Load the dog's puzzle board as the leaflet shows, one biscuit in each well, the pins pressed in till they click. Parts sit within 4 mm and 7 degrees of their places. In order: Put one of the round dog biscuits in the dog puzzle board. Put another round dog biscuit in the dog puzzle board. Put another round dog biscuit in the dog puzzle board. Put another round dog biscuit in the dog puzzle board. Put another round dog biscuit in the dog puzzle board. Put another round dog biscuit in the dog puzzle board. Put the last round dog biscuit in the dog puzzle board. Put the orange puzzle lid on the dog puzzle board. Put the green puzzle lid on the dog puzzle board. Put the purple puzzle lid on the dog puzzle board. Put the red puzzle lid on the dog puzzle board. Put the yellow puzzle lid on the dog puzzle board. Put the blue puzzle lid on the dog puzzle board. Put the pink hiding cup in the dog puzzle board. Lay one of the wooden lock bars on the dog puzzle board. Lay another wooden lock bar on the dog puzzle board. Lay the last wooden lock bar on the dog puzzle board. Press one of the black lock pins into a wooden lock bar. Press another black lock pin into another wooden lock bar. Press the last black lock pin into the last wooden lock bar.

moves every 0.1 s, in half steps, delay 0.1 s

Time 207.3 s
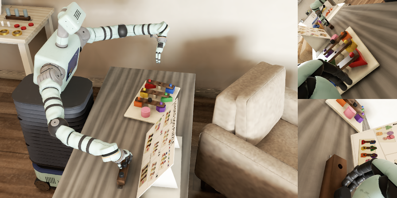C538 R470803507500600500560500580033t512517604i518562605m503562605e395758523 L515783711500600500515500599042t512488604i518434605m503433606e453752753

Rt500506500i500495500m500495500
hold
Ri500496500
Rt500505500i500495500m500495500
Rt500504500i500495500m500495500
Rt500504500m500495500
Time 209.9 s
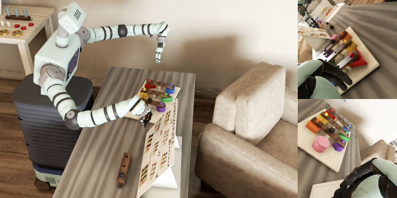C538 R497776559499600500556500583017t513525604i517555605m503554605e418752533 L515783711500600500515500599042t512488604i518434605m503433606e453752754

R535498615
R527496617502498499500
R518496621
R508498620501498497500
R502498618501496497500
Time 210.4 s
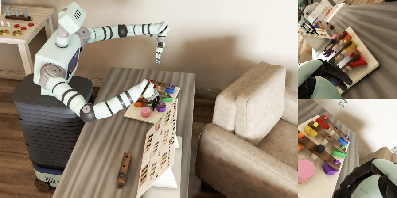C538 R505776591499600500554501584017t513525604i517555605m503554605e431753546 L515783711500600500515500599042t512488604i518434605m503433606e453752754

R501496619
R498498619502498499500
R498498619
R502502618502498499500
R507512615500496500500
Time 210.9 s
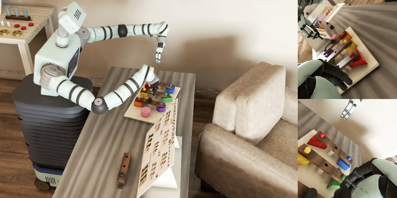C538 R506777628500600500552500585017t513525604i517555605m503554605e442753563 L515783712500600500515500599042t512488604i518434605m503433606e453752754

R510524600
R509534572
R507536542
R503530517
R499518503501498497500
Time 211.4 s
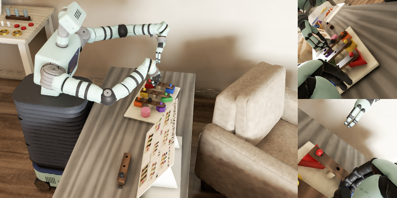C538 R509785646499600499551501586017t513525604i517555605m503554605e446756577 L515783712500600500515500599042t512488604i518434605m503433606e453752754

hold
R496498498
hold
hold
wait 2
R497498495
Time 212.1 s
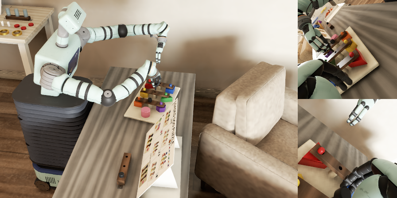C538 R509787646500600500550500586017t513525604i517555605m503554605e446757577 L515783712500600500515500599042t512488604i518434605m503433606e453752754

Rt500512496m501496499
R497496495
hold
hold
R495502496504500500500
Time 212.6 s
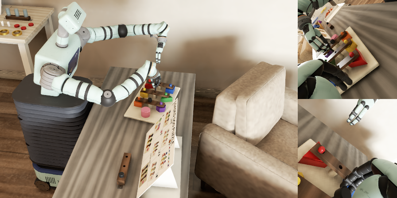C538 R509787645500600500550500586017t512525604i517555605m503555605e445757576 L515783712500600500515500599042t512488604i518434605m503433606e453752754

R492508495
R494510494503500498500
R496510498
R496512498
R497510499
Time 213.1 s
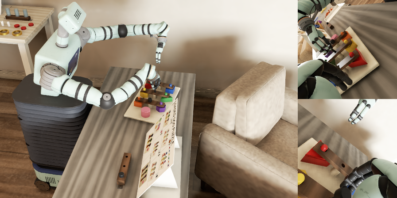C538 R508791645501600502550498586017t512525604i517555605m504555605e444760575 L515783712500600500515500599042t512488604i518434605m503433606e453752754

R497504499
hold
hold
Rt503520493i500486495m500492497
R496500498t504530487i499480492m500488495
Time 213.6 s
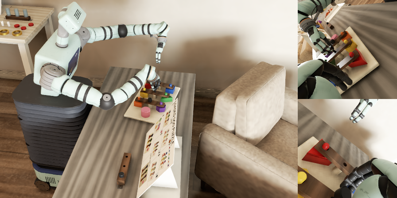C538 R508791645501600502550497586016t512525604i518554605m503554605e444761575 L515783712500600500515500599042t512488604i518434605m503433606e453752754

R496502498t504531486i499479491
R499504498
R499508498
R496512498
R498516497
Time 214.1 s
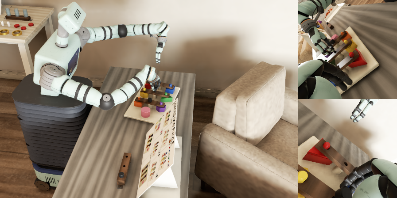C538 R508794645501600502550497586015t512526604i518554605m502554605e444762575 L515783712500600500515500599042t512488604i518434605m503433606e453752753

R499516498
R497516499
R496518498
R498520497
R499516498
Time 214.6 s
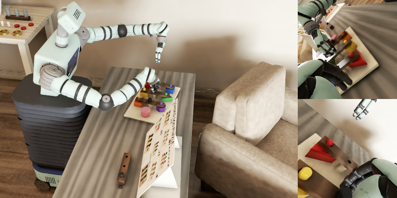C538 R508796645501600502551497586015t512526604i518554605m502554605e443764575 L515783712500600500515500599042t512488604i518434605m503433606e453753753

R496504498
R496496498
hold
hold
R496496498
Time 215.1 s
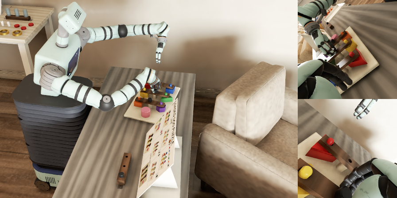C538 R508796645501600502550498586015t512526604i518554605m502554605e443764575 L515783712500600500515500599042t512488604i518434605m503433606e453752754

hold
Rt503523490i499484494m501491496
Rt501508498i500494499m501497499
Rt500499500i500501500m500501500
R496494498t500499500i500501500m500501500
R497492499t500498500i500501500m500501500
R497482499t500498500i500501500m500502500
R496466498t500493500i500505500m500505500
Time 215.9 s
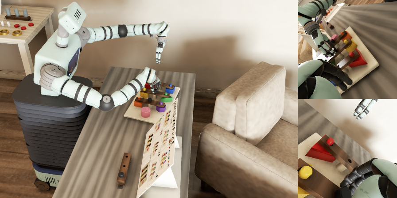C538 R508796645501600502550498586021t512523604i518557605m502557605e443763575 L515783712500600500515500599042t512488604i518434605m503433606e453752754

R495444491500504500500t500489500i500511500m500509500
R493428481500508500500t501491500i500508500m501507500
R487420456500510500500i500504500
R485422430500512500500
R485442406501514502500
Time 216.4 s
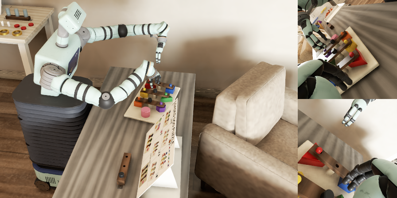C538 R506777635502600502557497582039t513513604i518565605m503565605e443753566 L515783712500600500515500599042t512488604i518434605m503433606e453752754

R487466391501514502500
R490484384500512500500
R493494382498514501500
R496498383499514503500
R497496384499512503500
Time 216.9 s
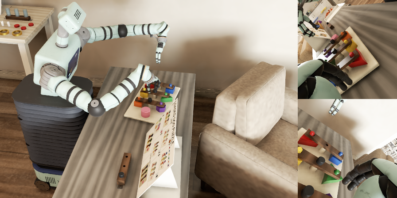C538 R505772608502600502567497575040t513513604i518565605m503565605e432751546 L515783711500600500515500599042t512488604i518434605m503433606e453752754

R496498383498512501500
R493498382498514501500
R488498385500514500500
R482498387500514500500
R476498388498514501500
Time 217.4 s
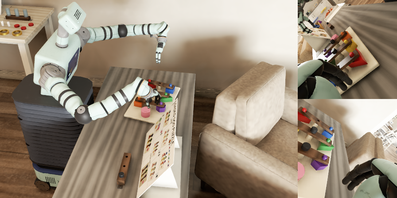C538 R503772572501600502576498565040t513513604i518565605m503565605e419750534 L515783711500600500515500599042t512488604i518434605m503433606e453752754

R470496390498514501500
R462496392498512501500
R454498395498512501500
R451498397498514501500
R446498397500514500500
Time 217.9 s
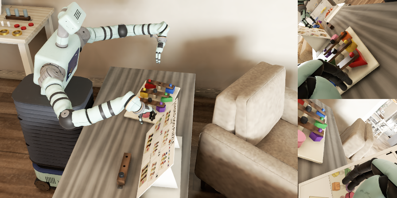C538 R493772545501600501583498555040t513513604i518565605m503565605e402747524 L515783711500600500515500599042t512488604i518434605m503433606e453752754

R441498400500514500500
R440498403498514501500
R442496402499512503500
R444500401499512503500
R446510401498514501500
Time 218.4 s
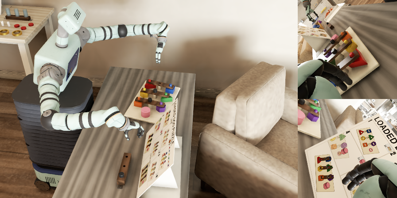C538 R477772514501600501590499543040t513513604i518565605m503565605e387742519 L515783711500600500515500599042t512488604i518434605m503433606e453752753

R452524403498514501500
R461550414498514501500
R473572430498512501500
R484576456498510501500
R493566481498510501500
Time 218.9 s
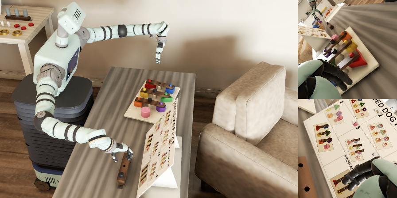C538 R468787492501600501595499532040t513513604i518565605m503565605e383747519 L515783711500600500515500599042t512488604i518434605m503433606e453752753

R495546496
R497526502498504501500
R498510504
R498500504500500500500
hold
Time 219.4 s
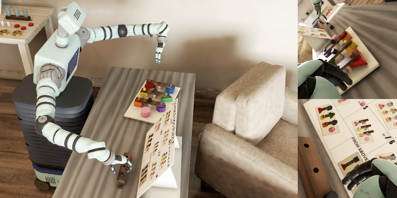C538 R467795491500600500596500529040t513513604i518565605m503565605e383751519 L515783711500600500515500599042t512488604i518434605m503433606e453752753

hold
R498496501
hold
R499504503t500501500i500499500m500499500
R498516504t500509499i499494499m500496499
R498522504t500502500i500497500m500497500
R498522504t500507499i500495499m500497499
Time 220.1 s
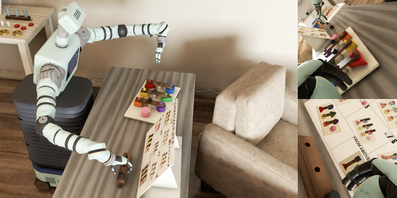C538 R468798492500600500596500529033t513517604i518562605m503563605e383753519 L515783711500600500515500599042t512488604i518434605m503433606e453752753

R498518504t501517497i500489498m500494499
R498512501t500503500i500497500m500499500
R498506501t500495501i500503501m500501501
Rt499491501i500506501
hold
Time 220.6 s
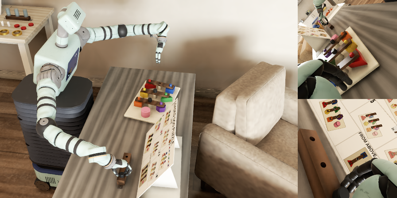C538 R468802492500600500596500529029t513519604i518560605m503561605e383755519 L515783711500600500515500599042t512488604i518434605m503433606e453752753

Rt500498500i500502500
hold
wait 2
R498496504
R497496507
hold
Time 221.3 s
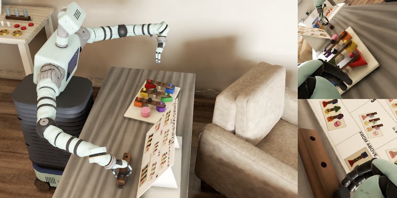C538 R468802492500600500596500529032t513517604i518562605m503561606e383755519 L515783711500600500515500599042t512488604i518434605m503433606e453752753

hold
R498494501
Rt500502501i500498500m500497500
Rt500505501i500495500m500494500
Rt500505500
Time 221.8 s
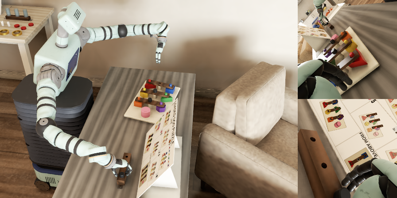C538 R468802492500600500596500529031t513517605i518561605m503560606e383755519 L515783711500600500515500599042t512488604i518434605m503433606e453752753

Rt500506500i500495500m500494500
Rt500506500i500495500m500494500
Ri500495500m500494500
Rt500499499i500495500m500500499
Rt500504499i500499500m501497499
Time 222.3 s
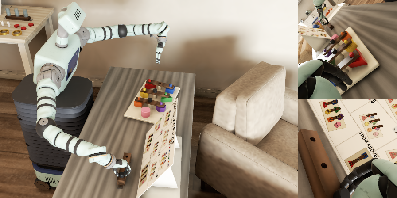C538 R468802492500600500596500529019t513522605i518554606m503554606e383755519 L515783711500600500515500599042t512488604i518434605m503433606e453752753

Rt500509498i500497499m501496498
Rt501513497i500496498
Rm500495498
R497482502
R498464504i499495499
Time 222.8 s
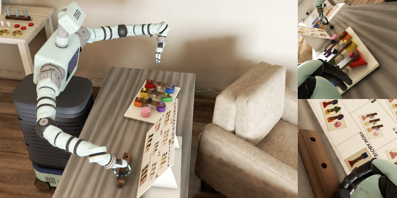C538 R468802492500600501596500529017t513524605i518553605m503554606e383754519 L515783711500600500515500599042t512488604i518434605m503433606e453752753

R498442504
R499424506
R502406518
R507394534
R517404558500498500500e503448501
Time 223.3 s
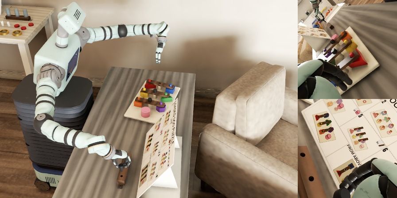C538 R469780496500600500596500529017t513524605i518554605m503554606e381743518 L515783711500600500515500599042t512488604i518434605m503433606e453752753

R528422579t501512497i500494498m500494498e513462502
R535448596t501513497i500493498
R542474603t501514496
R549488606500498500500i499493498m501493498
R553494606
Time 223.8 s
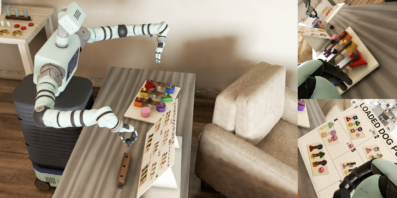C538 R478768519500600499595501530017t513524605i518553605m503554606e387738519 L515783711500600500515500599042t512488604i518434605m503433606e453753753

R555498605t500513496
R554498603
R552496604501498497500
R552496607
R550496608
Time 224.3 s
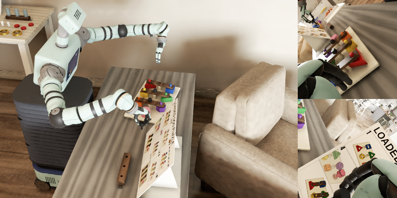C538 R495768550500600499595501531017t513524605i518553605m503554606e405743525 L515783711500600500515500599042t512488604i518434605m503433606e453753754

R547496607502498499500
R541496609
R535498610
R529498612
R525496614
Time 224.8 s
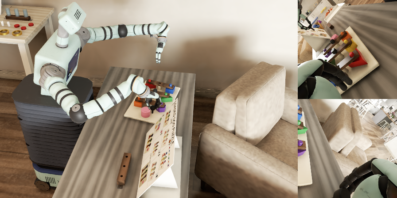C538 R506768578500600499595501532017t513524605i518553605m503554606e424745537 L515783711500600500515500599042t512488604i518434605m503433606e453752754

R519496615499498498500
R515496615
R510496616502498499500
R506498616
R503498616
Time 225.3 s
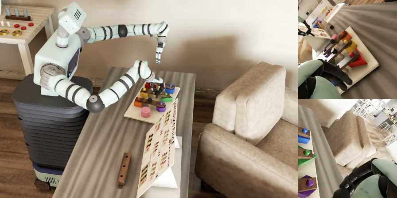C538 R511768610500600499594501533017t513524605i518553605m503554606e439744555 L515783711500600500515500599042t512488604i518434605m503433606e453752754

R503496616
R505496615
R505496615502498499500
R506500613
R510508611
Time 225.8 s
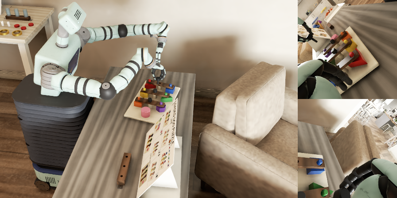C538 R513768646499600499594501534017t513524605i518553605m503554606e448741580 L515783712500600500515500599042t512488604i518434605m503433606e453752754

R514528604501498497500
R516550591
R511562564
R505562532
R501548509
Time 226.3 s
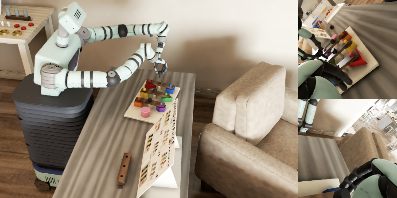C538 R517782668500600499594500534017t513524605i518553605m503554606e449746601 L515783712500600500515500599042t512488604i518434605m503433606e453752754

R500528500
R498512497t500509498i500495498m500494497
R496502498
hold
hold
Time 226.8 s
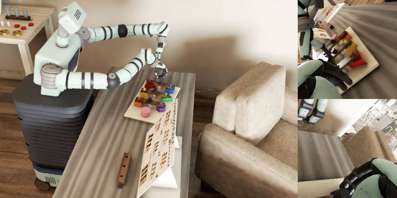C538 R517787668500600499594500535017t513523605i518553605m503553606e449749602 L515783712500600500515500599042t512488604i518434605m503433606e453752754

hold
hold
R497496495
R496496493
hold
hold
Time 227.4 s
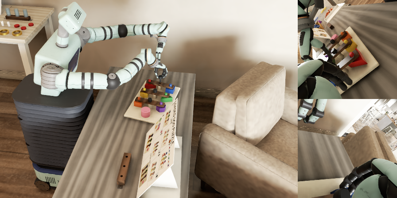C538 R517787668501600500594500535017t513523605i518553605m503553606e449749601 L515783712500600500515500599042t512488604i518434605m503433606e453752754

R496502498497500502500
R496506500495500503500
R496508500
R496510498497500499500
R496512498
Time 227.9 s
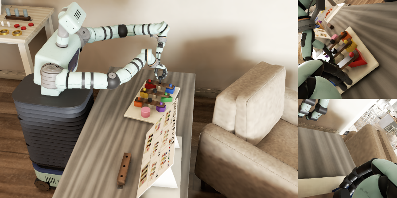C538 R517789668499600497594502534017t513523605i518553605m503553606e449749603 L515783712500600500515500599042t512488604i518434605m503433606e453752754

R496510498
hold
hold
hold
R496498498t500516495i499492498m501493498
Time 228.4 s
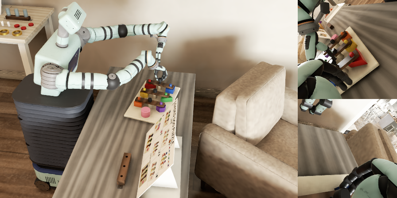C538 R517791668499600496594502534017t513523605i518553605m503553606e448750603 L515783712500600500515500599042t512488604i518434605m503433606e453752754

R496500498t501524491i499488496m501491496
R497502499t502527490i499486495m501490496
R497504499t502524491
R496506498t502525490m501489495
R496512498t503528488i499484494m501488495
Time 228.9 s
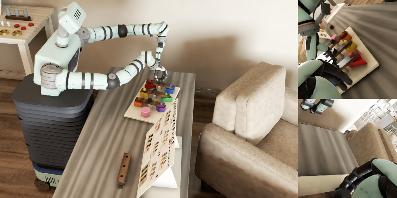C538 R517792668499600496594502535016t513525604i518553605m503553606e448751603 L515783712500600500515500599042t512488604i518434605m503433606e453752754

R496516498t503531486i499482492m501487494
R498516497t503532485i499481492m500486494
R498516497
R498518497
R498520497
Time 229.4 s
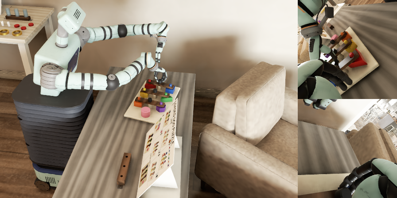C538 R517796668500600496594502535015t513525604i518552605m502553605e448753603 L515783712500600500515500599042t512488604i518434605m503433606e453753753

R498514497
R498502497
R498496497
R498496497
hold
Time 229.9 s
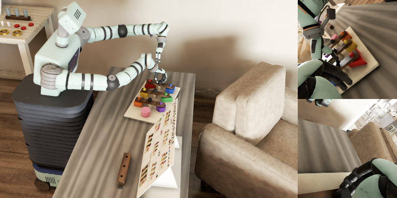C538 R517796668499600496594502535015t513525604i518552605m502553605e448753603 L515783712500600500515500599042t512488604i518434605m503433606e453753753

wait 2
R498496497t502525490i499485495m502490496
R498494497t500509498i500495499m501496499
Rt500499500i500501500m500501500
R496492498t500499500
R496482498t500499499i500502499m499502499
R493466497500498500500t500499499i500502499m500502499
